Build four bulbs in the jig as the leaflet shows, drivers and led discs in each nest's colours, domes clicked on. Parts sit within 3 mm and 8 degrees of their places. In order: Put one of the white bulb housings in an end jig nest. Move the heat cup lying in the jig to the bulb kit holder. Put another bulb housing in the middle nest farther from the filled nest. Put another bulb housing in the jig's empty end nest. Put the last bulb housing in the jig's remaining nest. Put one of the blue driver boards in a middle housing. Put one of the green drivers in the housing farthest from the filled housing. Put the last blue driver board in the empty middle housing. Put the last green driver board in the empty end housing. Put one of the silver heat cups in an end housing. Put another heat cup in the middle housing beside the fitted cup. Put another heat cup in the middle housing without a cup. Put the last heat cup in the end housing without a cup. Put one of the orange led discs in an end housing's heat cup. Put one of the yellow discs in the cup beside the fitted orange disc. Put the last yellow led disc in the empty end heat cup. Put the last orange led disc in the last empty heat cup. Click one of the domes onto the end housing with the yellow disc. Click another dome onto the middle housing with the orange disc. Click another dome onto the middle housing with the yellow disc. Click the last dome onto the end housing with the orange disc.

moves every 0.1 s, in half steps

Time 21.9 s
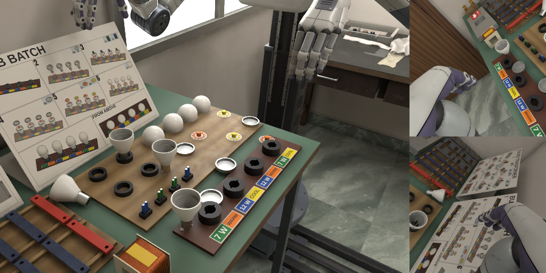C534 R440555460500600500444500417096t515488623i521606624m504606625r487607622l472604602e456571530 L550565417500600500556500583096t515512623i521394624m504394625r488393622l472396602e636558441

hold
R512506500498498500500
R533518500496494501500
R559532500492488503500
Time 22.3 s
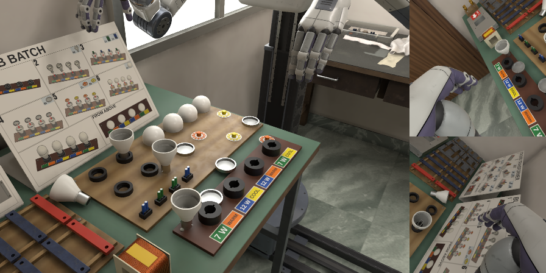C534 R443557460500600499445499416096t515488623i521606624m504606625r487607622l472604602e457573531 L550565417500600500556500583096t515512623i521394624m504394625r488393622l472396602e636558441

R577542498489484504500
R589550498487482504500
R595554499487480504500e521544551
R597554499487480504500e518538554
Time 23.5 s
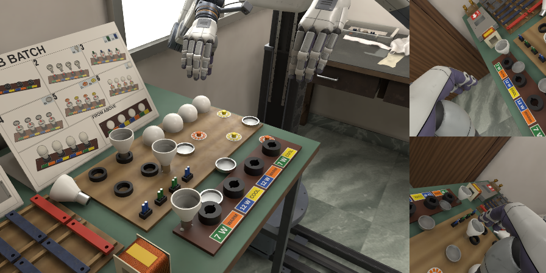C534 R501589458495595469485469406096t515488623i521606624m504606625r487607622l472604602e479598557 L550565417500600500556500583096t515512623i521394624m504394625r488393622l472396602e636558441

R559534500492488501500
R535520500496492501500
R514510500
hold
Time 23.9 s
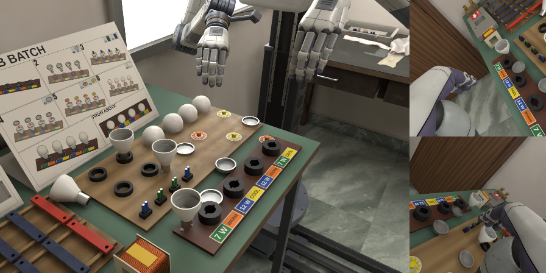C534 R507592458496594466490466406096t515488623i521606624m504606625r487607622l472604602e482599560 L550565417500600500556500583096t515512623i521394624m504394625r488393622l472396602e636558441

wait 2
Lm500502500
Li498500500m500519499r500511501l500502501
Li496500500m500544485r500542494l502524507
Li495500500m501556462r502564467l506554496
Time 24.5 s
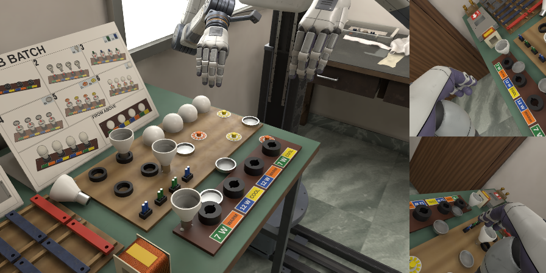C534 R507592457496594466490466406096t515488623i521606624m504606625r487607622l472604602e482599560 L550565417500600500556500583093t515512623i519394624m504414623r487408622l472401605e636558441

Lm502543456r503553448l507562468
Li498500500m502519467r502525453l504540454
Lr501504475l502513464
Lm501501493
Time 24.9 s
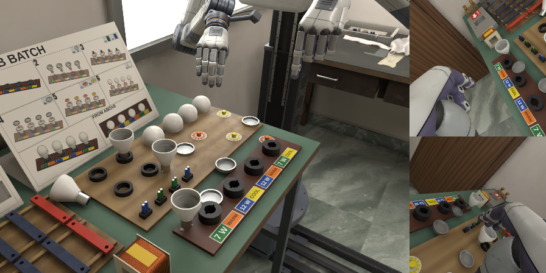C534 R507592457496594466490466406096t515488623i521606624m504606625r487607622l472604602e482599560 L550565417500600500556500583072t515512623i516396624m506456580r490460571l478462570e636558441

Lm500500496r500500498
Lr500500498l501500498 B500500497
B500502490
Ll500500498 B500504481
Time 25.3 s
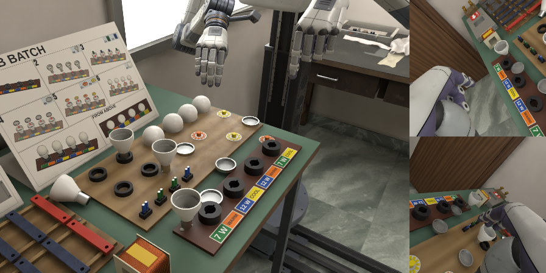C534 R506592458496594467489466407096t515488623i521606624m504606625r487607622l472604602e482599561 L549565417500600500557500582072t515512623i516395624m506456575r490460567l479461562e635558440

Ll500500498 B500506471
B500507461
B500509452
Ll500500499 B499511445
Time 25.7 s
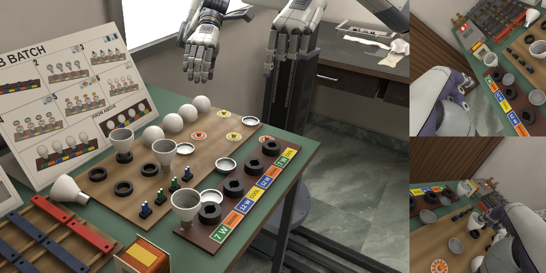C534 R498592463492594467478466408096t515488623i521606624m504606625r487607622l472604602e486599569 L536565418500600500566500575072t515512623i516395624m506456575r490460566l479461560e624558431

B498512438
B498513431
B497514428
B496515424
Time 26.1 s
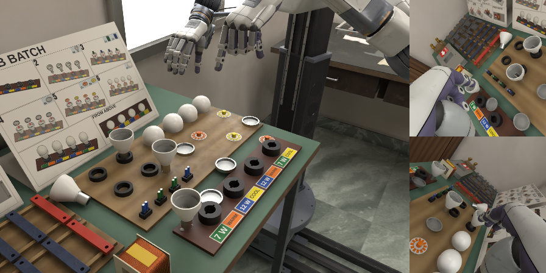C534 R488592474486594469463466414096t515488623i521606624m504606625r487607622l472604602e496599582 L517565423500600500578500562072t515512623i516395624m506456575r490460566l478461560e603558419

B495516421
B494516419
B493515420
B492514422
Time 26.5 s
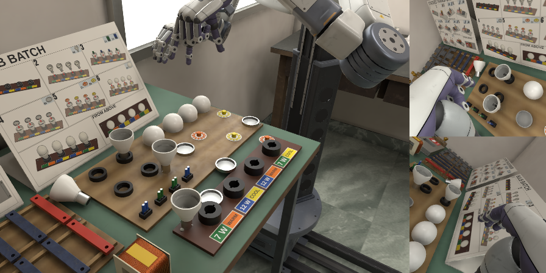C534 R477592494479594474441466427096t515488623i521606624m504606625r487607622l472604602e512599595 L491565437500600500592500539072t515512623i516395624m506456575r490460566l478461560e577558411

B492513424
B492511428
B491510432
B492509438
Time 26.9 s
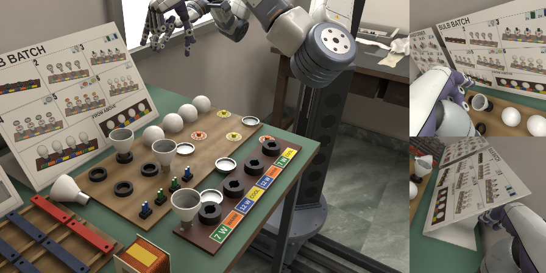C534 R474592512474594479428466440096t515488623i521606624m504606625r487607622l472604602e530599605 L477565453500600500598500520072t515512623i516395624m506456575r490460566l478461560e553558411

B493508445
B493506453
B494504461
B496503470
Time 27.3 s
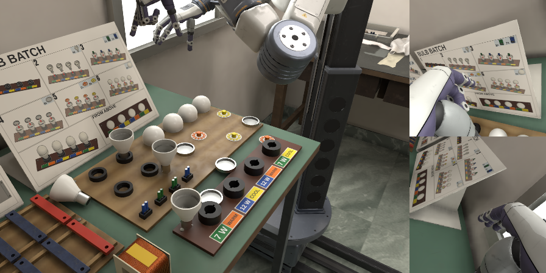C534 R474592528471594483418466453096t515488623i521606624m504606625r487607622l472604602e543599609 L467565470500600500600500503072t515512623i516395624m506456575r490460566l478461560e537558415

B497502480
B498501490
hold
hold
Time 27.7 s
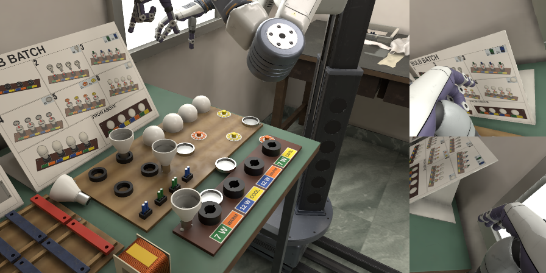C534 R475592532470594485417466457096t515488623i521606624m504606625r487607622l472604602e547599610 L465565474500600500600500499072t515512623i516395624m506456575r490460566l478461560e533558416

hold
hold
L491508483498492500500t500494502i500506502
L482518465498484502500t500488501i500511501
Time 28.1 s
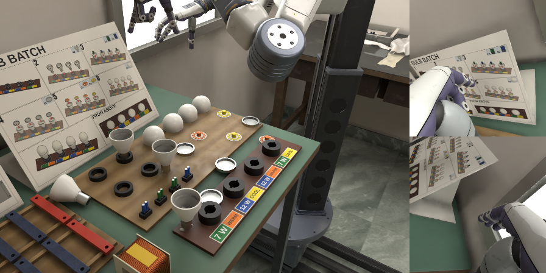C534 R475592532470594485417466456096t515488623i521606624m504606625r487607622l472604602e547599610 L465565473500600500600500501071t515512623i516395624m506456575r490460566l478461560e534558416

L472532444499474504500i500512501
L465538431497468505500t500489500i500511500
L462542422497462505500t500489501i500511501m500501498r500500499l501500499
L462542422497462505500t499496500i499503500m500500499r500499500l501500500
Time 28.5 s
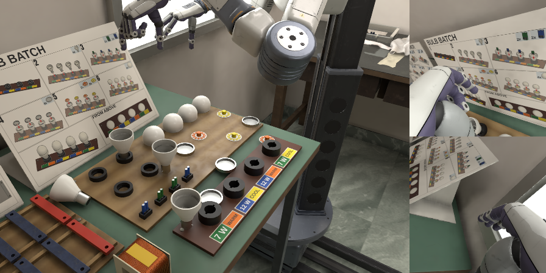C534 R475592532470594485417466456096t515488623i521606624m504606625r487607622l472604602e547599610 L458573460498600498598503522049t515497625i516411626m506456574r490460566l479461560e539559414

L460542422495462507500t500485500i500515500m500500498r500499499l500500499
L459542420495462507500t500502499i500498499m500500501r500500501l500500501
L459542420495462505500i500496500
L460542422495462505500
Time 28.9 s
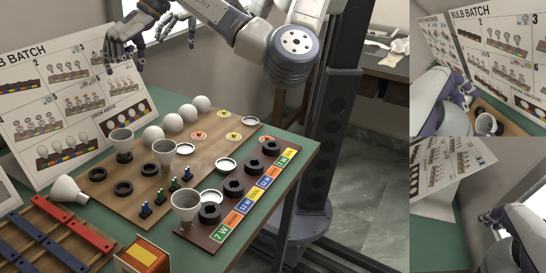C534 R475592532470594485417466456096t515488623i521606624m504606625r487607622l472604602e547599610 L450581443495600494588507547042t515492624i515415626m506456574r490460566l479461560e541561414

L460542422495462505500
L460542422495462507500
L460542424497462507500l500500499
L460544422495462507500
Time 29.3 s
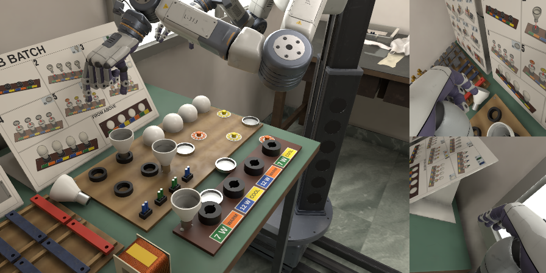C534 R475592532470594485417466456096t515488623i521606624m504606625r487607622l472604602e547599610 L443589429494599491575511566047t515496624i515411626m506457574r490460567l479461560e538564417

L458544422495462505500e470510524
L458542422495462505500e464506525
L458542422495462507500
L458544422495462507500
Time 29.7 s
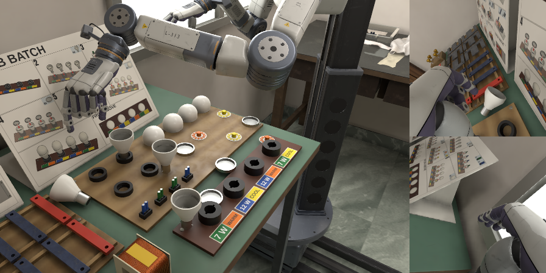C534 R475592532470594485417466456096t515488623i521606624m504606625r487607622l472604602e547599610 L434599411494599486551516584047t515496624i515411626m506456574r490460567l478461559e531566423

L458544424495464507500
L461544430497466505500
L470542446497472505500
L480534465496482503500
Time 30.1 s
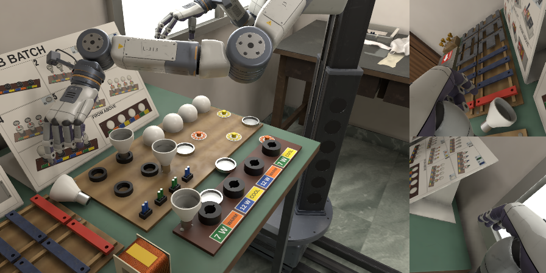C534 R475592532470594485417466456096t515488623i521606624m504606625r487607622l472604602e547599610 L426608396494598482530518594047t515496624i515411626m506456574r490460567l478461559e520566431

L489520486498492502500
hold
hold
hold
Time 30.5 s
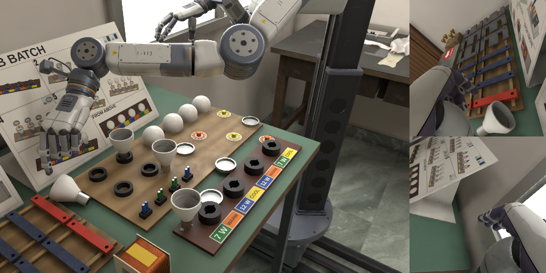C534 R475592532470594485417466456096t515488623i521606624m504606625r487607622l472604602e547599610 L425610394494598482526519595047t515496624i515411626m506456574r490460567l478461559e518565433

hold
L495520495
L492540489
L490550490
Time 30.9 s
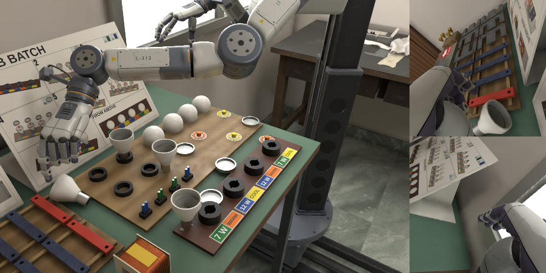C534 R475592532470594485417466456096t515488623i521606624m504606625r487607622l472604602e547599610 L424615393494598482526519595047t515496624i515411626m506456574r490460567l478461559e517566434

L492548489498500500500
L492542491
L497536492
L497522496
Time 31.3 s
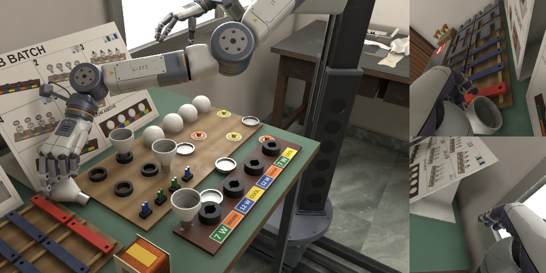C534 R475592532470594485417466456096t515488623i521606624m504606625r487607622l472604602e547599610 L423623391494598481526520594047t515496624i515411626m506456574r490460567l478461559e513566438

hold
hold
L500500500t500493500i500504499
Lt500487500i500510499
Li500510499
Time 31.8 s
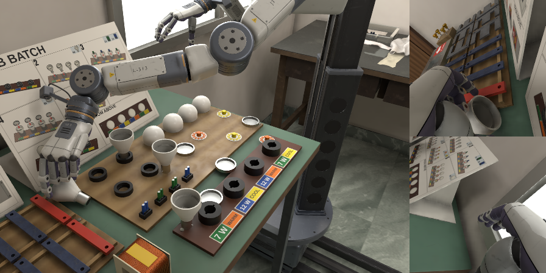C534 R475592532470594485417466456096t515488623i521606624m504606625r487607622l472604602e547599610 L423624391494598481526520594040t515490624i515415625m506456574r490460567l478461559e513566439

Lt500497500i500503500r500500499
Lt500495500i500506500m500500498r500500498l501499499
Lt501490499i501510500m500500497r500500497l501500497
Lt501489499i501511499r500500497
Lt501487499i501512499m500500497r500500497l501500497
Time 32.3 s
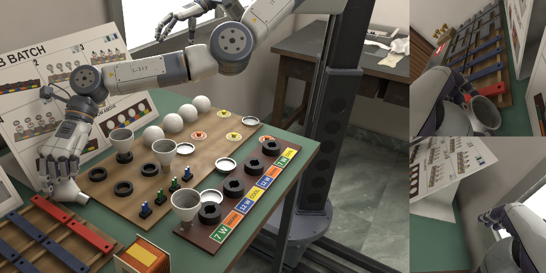C534 R475592532470594485417466456096t515488623i521606624m504606625r487607622l472604602e547599610 L423624391494598481526520594034t515486624i515419625m506456572r490460564l479461557e513566439

Lm500500497r500500497
Lm500500497r500500497l501499498
Lm500500497r500500497l500500498
hold
L502490500m500500497r500499497l500500498
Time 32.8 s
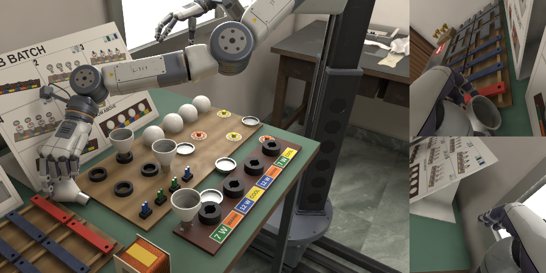C534 R475592532470594485417466456096t515488623i521606624m504606625r487607622l472604602e547599610 L423624391494598481526520594034t515486624i515419625m506456567r490460560l479461554e513566439

L508472501502502502500
L519448503507506505500i501512499m500500497l500499498
L534426508511510506500e566502435
L548414516516514509500m500499498r499499499l500499499e582496424
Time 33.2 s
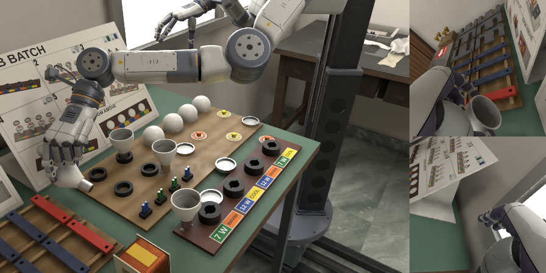C534 R475592532470594485417466456096t515488623i521606624m504606625r487607622l472604602e547599610 L427612393490598486530516594034t515486625i515419625m506456564r490459558l479460552e521567431

L558416526521520513500e594492422
L566428537523522514500
L569444545525524514500m500499499r500499499l500499499
L572458548525526514500
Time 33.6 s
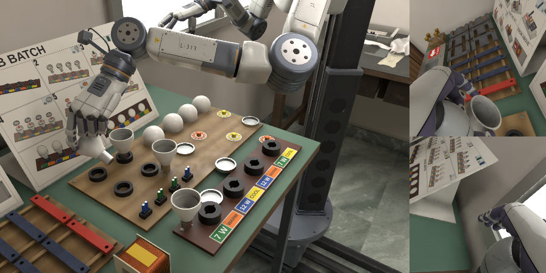C534 R475592532470594485417466456096t515488623i521606624m504606625r487607622l472604602e547599610 L440599401479598503543506590034t515486625i515419625m506455563r490458557l478459551e541565417

L570468549527526515500
L570470550527526515500
L568472551527526515500
L566474553527526515500
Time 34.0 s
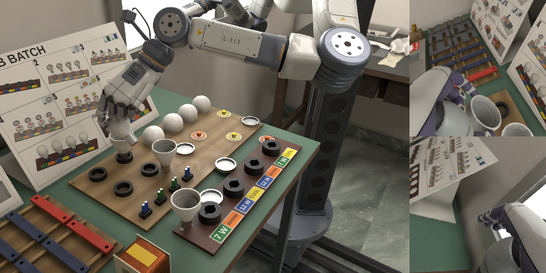C534 R475592532470594484417466456096t515488623i521606624m504606625r487607622l472604602e547599610 L454593412471592524558497581035t515486625i515419625m506455563r490458556l478458551e562559408

L566478553527526515500
L566482551527526515500
L564486550527526515500
L562492550527526515500
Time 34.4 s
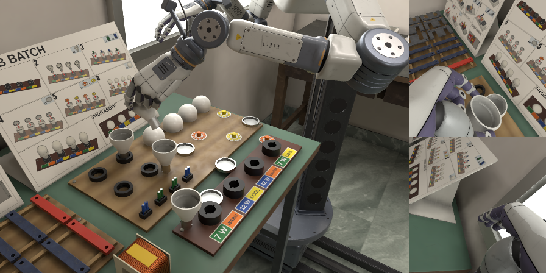C534 R475592532470594484417466456096t515488623i521606624m504606625r487607622l472604602e547599610 L466589424468583546573491568035t515486625i515419625m506455563r490458556l478458551e580560409

L559500548525526516500
L557506549525524516500
L555512549525524516500
L552516550525526516500
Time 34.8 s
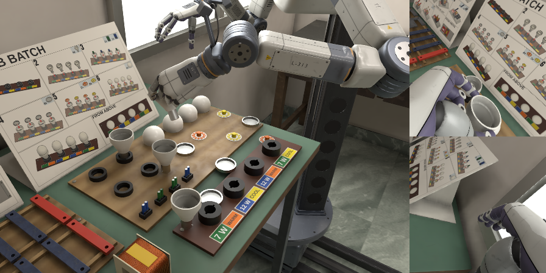C534 R475592532470594485417466456096t515488623i521606624m504606625r487607622l472604602e547599610 L478590435469569565584489552035t515486625i515419625m506455563r490458556l478458551e595566416

L550522550525526516500
L547528548525524516500
L547534548525524516500
L546534551525526516500
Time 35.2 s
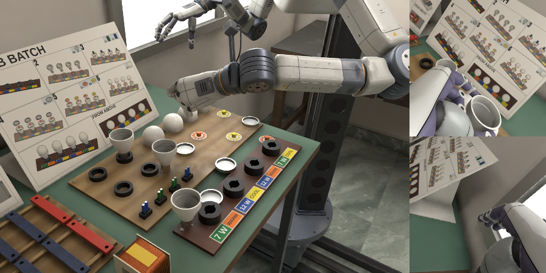C534 R475592532470594485417466456096t515488623i521606624m504606625r487607622l472604602e547599610 L488595445474554580593492536035t515486625i515419625m506455563r490458556l478458551e604572426

L546534551525526516500
L544534551525526516500
L543534549525524516500
L536528544521522515500
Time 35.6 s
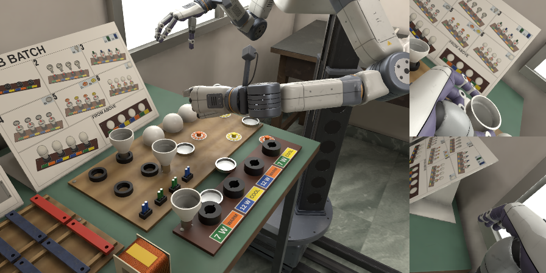C534 R475592532470594485417466456096t515488623i521606624m504606625r487607622l472604602e547599610 L497601456484536592598498518035t515486625i515419625m506455563r490458556l478458551e607580437

L528522534516518511500
L518514521509510506500
hold
L502502502502502500500
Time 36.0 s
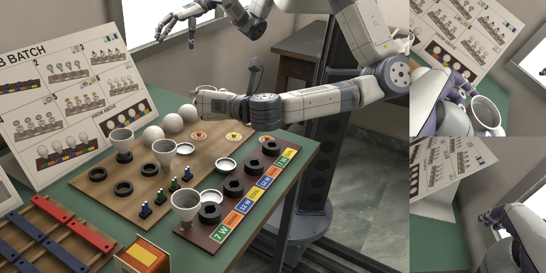C534 R475592532470594485417466456096t515488623i521606624m504606625r487607622l472604602e547599610 L501603460488530595599501512035t515486625i515419625m506455563r490458556l478458551e608583442

hold
hold
B500501500
B494505500
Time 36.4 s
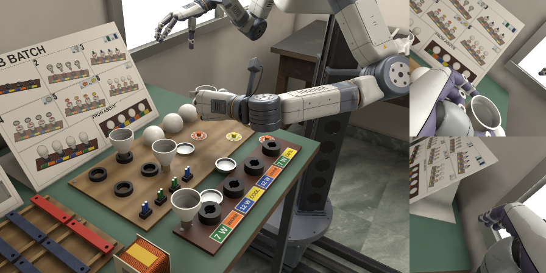C534 R475592532470594485417466456096t515488623i521606624m504606625r487607622l472604602e547599610 L500603460489530595599501511035t515486625i515419625m506455563r490458556l478458551e607583442

B482512500
B469521500
B459528500
B454531501
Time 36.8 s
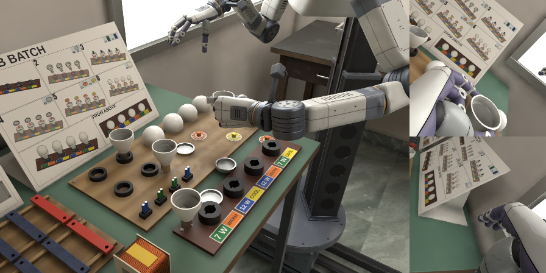C534 R486593524470594484416466456096t515488623i521606624m504606625r487607622l472604602e558599602 L512603452489530595599501511035t515486625i515419625m506455563r490458556l478458551e619583433

B452532501
B455531500
B461527500
B471519500
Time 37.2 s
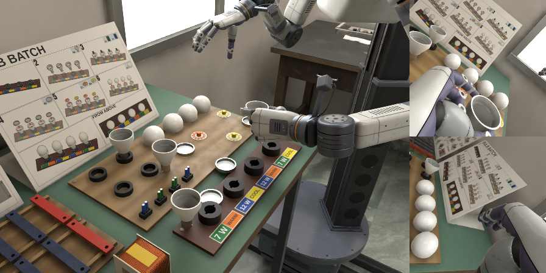C534 R508592509470594485417466456096t515488623i521606624m504606625r487607622l472604602e578599589 L534603436489529595599501512035t515486625i515419625m506455563r490458556l478458551e638583420

B483512500
hold
hold
hold
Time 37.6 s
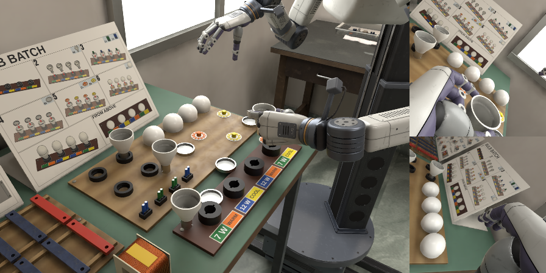C534 R510593508470594485417466456096t515488623i521606624m504606625r487607622l472604602e582599585 L536603435489530595599501512035t515486625i515419625m506455563r490458556l478458551e643583417

hold
hold
hold
hold
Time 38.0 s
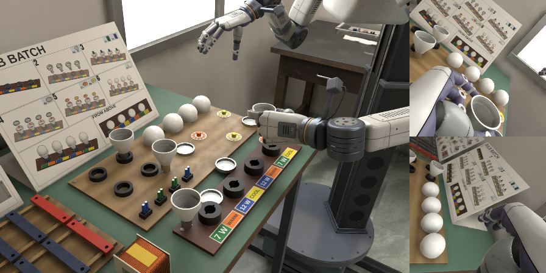C534 R511592507470594485417466456096t515488623i521606624m504606625r487607622l472604602e582599586 L536603435489530595599501511035t515486625i515419625m506455563r490458556l478458551e643583417

hold
hold
hold
L517506493
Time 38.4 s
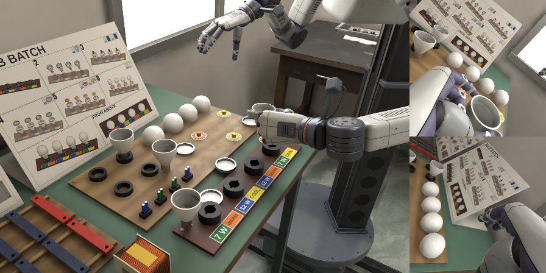C534 R510592507470594485417466456096t515488623i521606624m504606625r487607622l472604602e582599586 L536603435489530595599501511035t515486625i515419625m506455563r490458556l478458551e643583417

L532512486
L540516483500498500500
L534514486
L521514492
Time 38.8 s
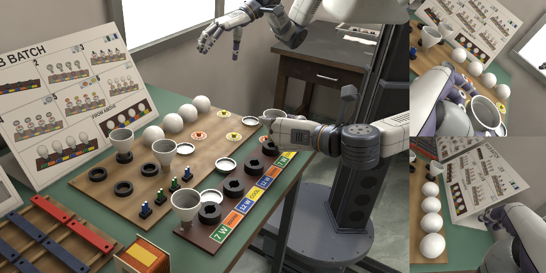C534 R510592507470594485417466456096t515488623i521606624m504606625r487607622l472604602e582599586 L543606432488530595599501512035t515486625i515419625m506455563r490458556l478458551e647582420

L508514497t499488498r500499500
L500516498
L498518500
L500522500
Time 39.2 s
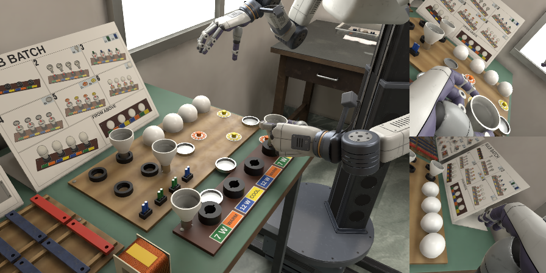C534 R510592507470594485417466456096t515488623i521606624m504606625r487607622l472604602e582599586 L544610432488530595599501512035t514486624i515419625m506455563r490457556l478458551e647583421

L500524500t502488499
L500524500
L500522500
L500514500
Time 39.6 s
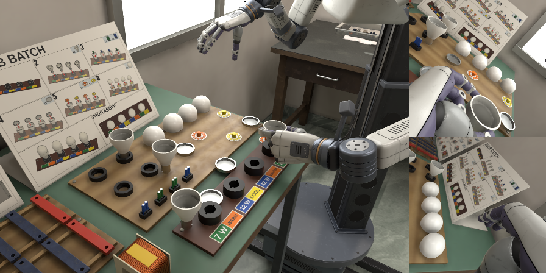C534 R510592507470594485417466456096t515488623i521606624m504606625r487607622l472604602e582599586 L544614432488529595599501512035t514486624i515419625m506455563r490457556l478458551e646584422

hold
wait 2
L500500500t501494500i501506500
L500502500t499500500i500501500
Lt500502500i500498500
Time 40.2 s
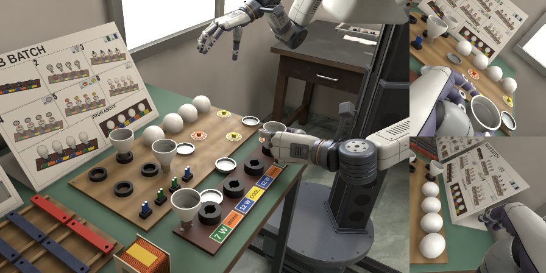C534 R510592507470594485417466456096t515488623i521606624m504606625r487607622l472604602e582599586 L544615432488530595599501512036t514487624i515418625m506455563r490457556l478458551e645585422

Lt500504500i500496500
Lt501508500i500492500m500501503r500501502l500501501
Lm500501506r500502504l501502505
Li500497500r500501503l500501504
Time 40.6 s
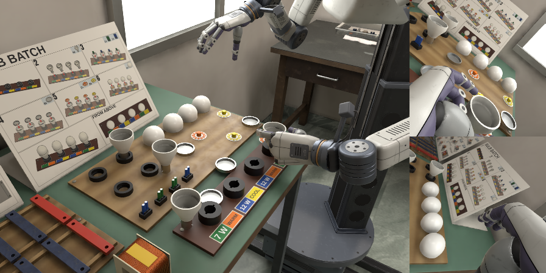C534 R510592507470594485417466456096t515488623i521606624m504606625r487607622l472604602e582599586 L544615432488530595599501512047t515495624i515411625m506456567r490459559l478460553e645585422

Lm500500506r500501506l501502504
L500492490m500500505l500501504
L503478473m500501505r500501505l501501504
L499468460496502501500t500499500r500500502
